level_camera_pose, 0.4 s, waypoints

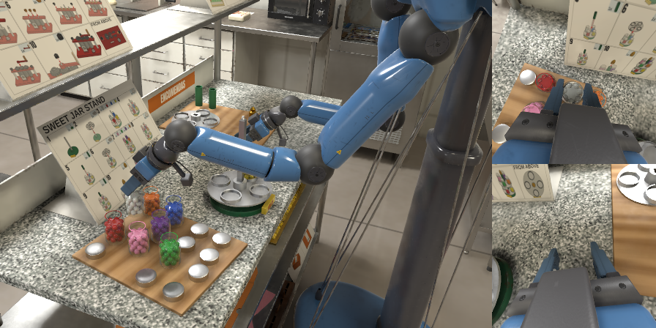R 4 708 1398, -76 64 8, 11 0 99, 62. L -263 633 977, -60 77 23, 36 1 93, 39. Base. Camera 1623, 2 50 87, 100 -4 0
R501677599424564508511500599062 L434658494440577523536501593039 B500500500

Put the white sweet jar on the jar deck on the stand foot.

L446645497440577523536501593029
